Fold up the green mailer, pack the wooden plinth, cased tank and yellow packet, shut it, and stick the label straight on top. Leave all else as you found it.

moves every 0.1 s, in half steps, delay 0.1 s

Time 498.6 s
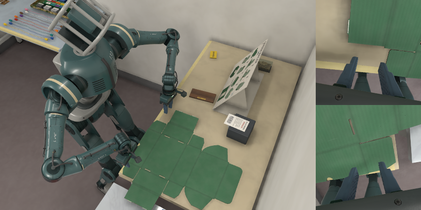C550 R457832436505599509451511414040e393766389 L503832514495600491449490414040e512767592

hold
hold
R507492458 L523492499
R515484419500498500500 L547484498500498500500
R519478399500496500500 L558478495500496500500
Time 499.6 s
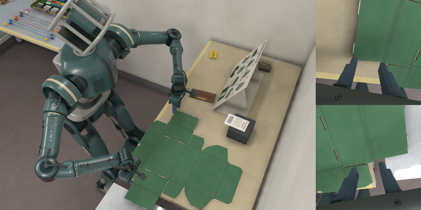C550 R462827408505599510454511412040e387759387 L520827513495600491452490413040e514763591

R517496407500498500500 L554496496500498500500
R516518415500498500500 L547518496500498500500
R511554445 L530554497
R505578478e519522506 L513578500
R499560497 L502560501
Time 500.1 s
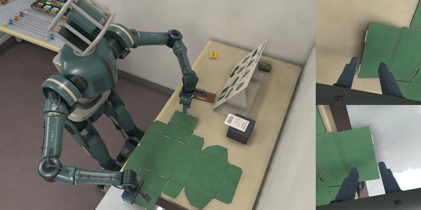C550 R467829386504599510455511411040e391760387 L532829513495599491454490412040e515764588

R500522500 L499524502500498500500
L500502500
hold
R499504502 L501502498
R503516505 L497516495
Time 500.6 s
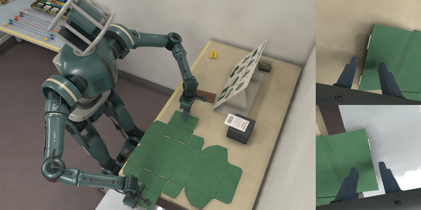C550 R467837386504599509455510411040e393762388 L533837513495599491455490411040e514767587

R505530510 L494530492
R504530508 L494530492
R501520503 L499518496
R500508500 L500508500
Le503494499
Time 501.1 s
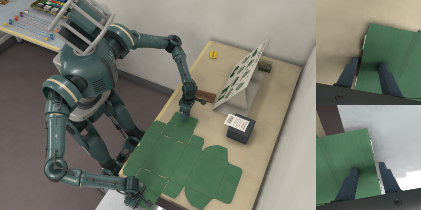C550 R467842387504599510455510411040e394764389 L532842512495600492455490411040e514770585

hold
hold
R503502505 L497504495
R506502508 L495502490
R507502513 L492502487
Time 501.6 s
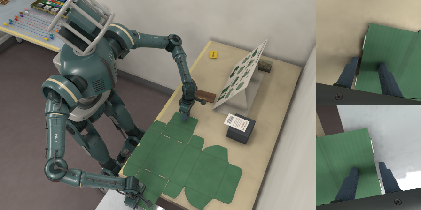C550 R467843388504599509455510411040e394764389 L532842512495600492455491411041e514769585

R507500511499498497500 L492502485498502499500
R504500508494500486500 L495500490492500487500
R504498508488502473500 L496498492483498474500
R502496507484504465500 L494496494479496468500
R504494508486506466500 L494494494480494471500
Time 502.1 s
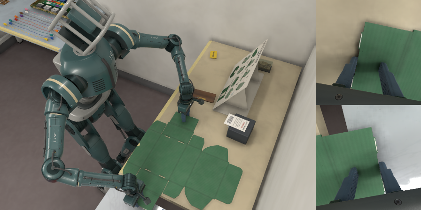C550 R468843389513599504456510411041e390764389 L531842510505599488454492411042e514769587

R504488508493506477500 L495490494483494480500
R505482510500506485500 L497484495488494492500
R507474525507506490500 L507474504487498500500
R509470545511506491500 L514468517488502505500
R509470557511506493500 L518470523490506505500
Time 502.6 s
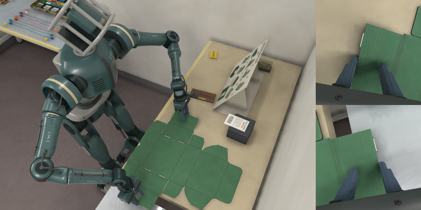C550 R468839390531595497452512413042e380762388 L532839511521595477457488410042e511768595

R510476560508504496500 L516474522492506504500
R510480560505504497500 L517478520495506503500
R512480561506504495500 L513480519495506503500
R513482550516504490500 L503482503485506508500
R515486538525500487500 L492484487477502514500
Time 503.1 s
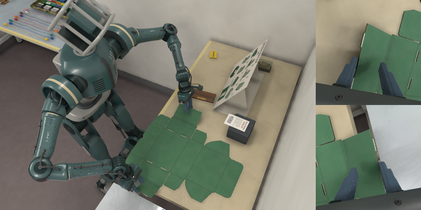C550 R470833403534594499449518416042e380762388 L537832517518594472454482413041e508762603

R519482533523500488500 L483482474479500512500
R520476529513500492500e505494497 L481476469487500507500
R522474536500500500500e524500497 L476474463500500500500
R523478539489500507500e545504497 L477478461512500495500
R524488537483498514500e563512501 L479488462521502492500
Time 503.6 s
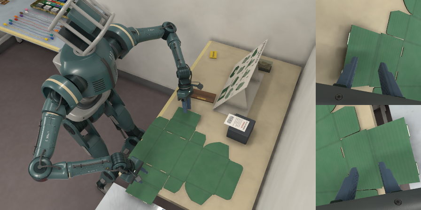C550 R474828413540591511450532420040e381761388 L533827511511591460454469417040e508762603

R519496531481494519500 L482496469525506493500
R510500520486494525500 L488500479528506498500
R503500503492496525500 L497500495526504504500
R486494477500498521500 L514494521518502508500e511484485
R471488453503498516500 L529490549512502510500
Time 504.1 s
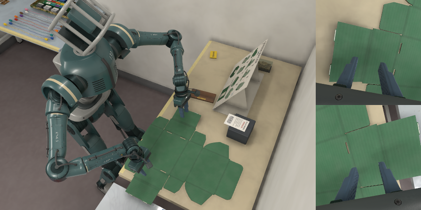C550 R478826419523597500449512415040e397764389 L529825504512597480451488414040e515764589

R461490437507496513500 L538492565509504511500
R459498445507496511500 L531498562507504513500
R453498489508496509500 L489498547505504510500
R445494541506498508500 L440496531504502508500
R443492568505500506500 L412496520502500507500
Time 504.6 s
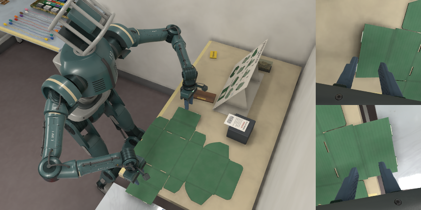C550 R467824410511599506451511414040e388759387 L532823518501599487449489415040e512759597

R447498574505500506500 L410502513502500507500
R463516576505498506500 L417518497505502506500
R480534577503498505500 L422534482505502506500
R490546577500500506500 L425544472505500506500e510530463
R497544570500500506500 L434544471
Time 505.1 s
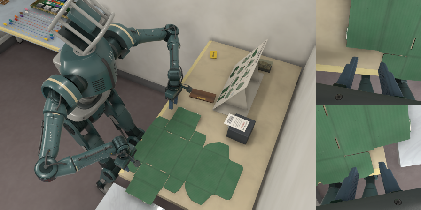C550 R457826427507599509451511414040e387762388 L512826518496599490449489415040e511762597

R498528546e529520507 L460528481502500501500
Re510504501 L483512493
hold
R500500500
R502500492 L506498500
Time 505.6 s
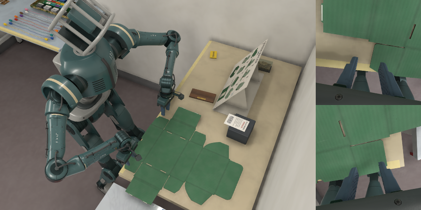C550 R456832437504600509451510414040e393767390 L503833514495600492449491414040e512767592

R511490457 L535490503
R520480418500498500500 L565480506
R524474398 L581474509500498500500
R524476397 L581474509
R524474397500498500500 L581476509500498500500
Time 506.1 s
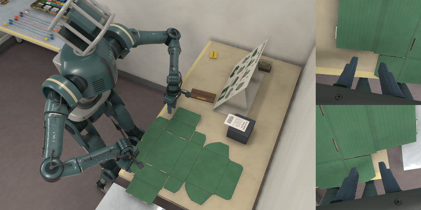C550 R461829421504600509451510413040e389761388 L516828516495600492450490414040e513763594

R524478398 L581478509
R523488400500498500500 L581490509500498500500
R523508409500498500500 L573510508500498500500
R515550440 L547550504500498500500
R506580475e515522507 L519578500e501524484
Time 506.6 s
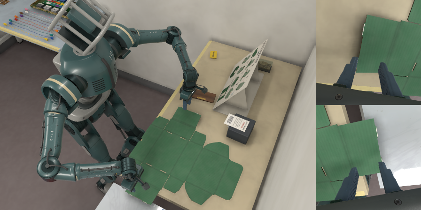C550 R467827395504599510453511412040e391761388 L536827519494599491451489413040e514762592

R499564496 L502562501
R500524500 L500524500
hold
hold
R503516505 L497516495
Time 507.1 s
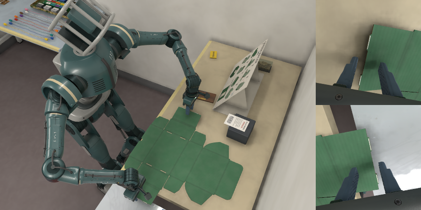C550 R467837394504599510453510412040e392763388 L537837519494599491452490413040e514765591

R506530508 L494530492
R504530508 L496530492
R501520503 L499518497
R500510500 L498510499
hold
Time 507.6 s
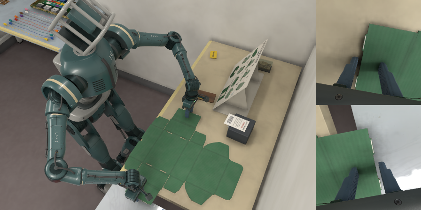C550 R468842395504599509453510412040e394765389 L536842518495599491452490413040e514767589

hold
R503502505 L495504496
R505502510 L492502491
R508502513 L490502486
R507502511499500497500 L492502487498500499500
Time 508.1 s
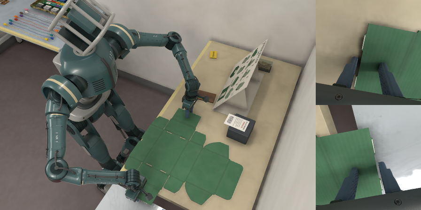C550 R468843396504599509453510412040e395766389 L536842517495600492452491413041e514767588

R504500508492500485500 L495500490492498487500
R503498505486500472500 L496498492483498474500
R499496502483504467500 L495496496479496468500
R500494500485508468500 L496494499480494471500
R500490500490508478500 L500490500485492481500
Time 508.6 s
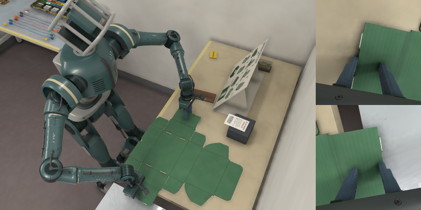C550 R469843398520598501454510412040e387765389 L535841515511598483451491413041e512767593

R499484502498508487500 L502484501490492491500
R502476513507506492500 L508474507491496501500
R502470526511504493500 L512468514490502505500
R505464537508504496500 L512462514490504505500
R506462540508504496500 L506464508492504504500
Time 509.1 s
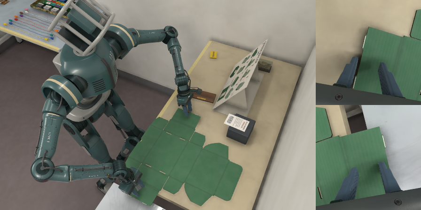C550 R469838400533594499450517415040e381763389 L536836517518595474454485412040e509764600

R510470535515502492500 L499472496487504508500
R512480527521502486500 L490480484479502512500
R515482526519500487500 L486480477479500512500
R519478531511500493500e507494498 L481476469e506494495
R524476537499500502500 L478476464502500501500
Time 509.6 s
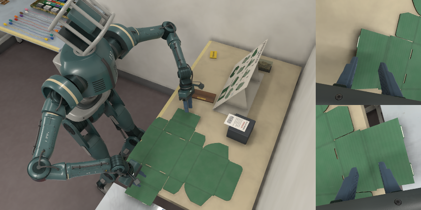C550 R472830410541591511450532420040e379761388 L535828514510591459454468417040e507761604

R525480539489498507500 L475480461513500493500
R522488536484496516500 L478488464519502491500
R518494531483496520500 L481496469525506493500
R513498519486496523500 L490500480528506498500
R503500505490496524500 L497500495526504504500
